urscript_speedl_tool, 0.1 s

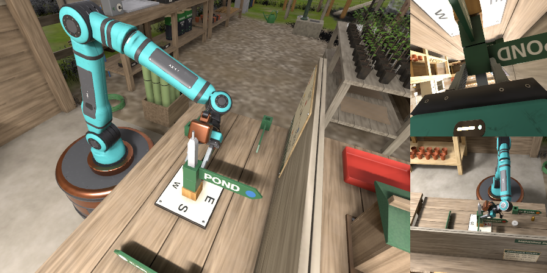R -5 542 459, -33 57 -75, 91 -1 -41, 50. Camera 712, 3 68 74, 100 -5 0

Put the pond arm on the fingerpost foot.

speedl(in_tool([0.000, 0.000, 0.000, 0.00, 0.00, 0.00]), a=5)
rq_move(164)
